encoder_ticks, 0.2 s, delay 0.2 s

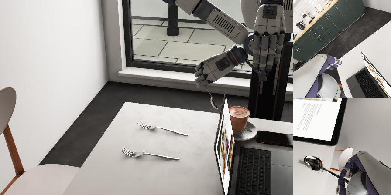R joints 100 23 -124 112 -111 112 -79, 454 -230 202, -34 -63 -70, 88 -47 0, 0, tips 18 35 106, 19 51 107, 7 43 68, -10 41 61, -22 40 56. L joints 88 6 -65 80 48 -99 62, 623 -46 393, 0 0 -100, -100 0 0, 96, tips 15 12 123, 21 -106 124, 4 -106 125, -13 -107 122, -28 -104 102. Torso joints 706. Camera 1664 -33 843, -83 -27 -49, -29 96 -3
3191,2305,642,3319,785,3324,1146,0,18,35,106,19,51,107,7,43,68,-10,41,61,-22,40,56,3049,2118,1303,2960,2595,925,2754,96,15,12,123,21,-106,124,4,-106,125,-13,-107,122,-28,-104,102,706

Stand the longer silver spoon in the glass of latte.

3215,2100,590,3348,871,3334,1187,0,18,38,105,19,48,105,7,44,68,-10,41,61,-22,40,56,3050,2117,1303,2958,2595,925,2753,96,15,12,123,21,-106,124,4,-106,125,-13,-107,122,-28,-104,102,705
